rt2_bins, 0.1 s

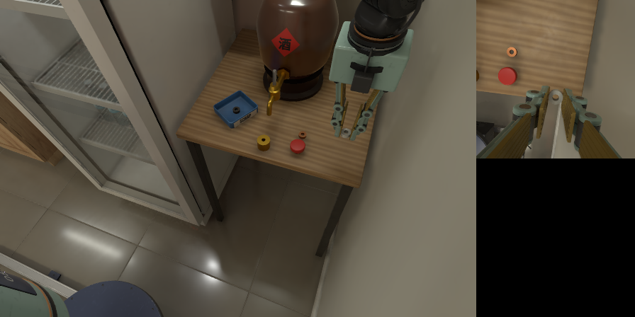R 709 -591 148, 1 -1 -100, 0 -100 1, 21. Base. Camera 207 -575 720, 49 28 -83, 37 -92 -9

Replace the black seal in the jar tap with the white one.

0 131 136 146 128 128 128 238 128 128 128
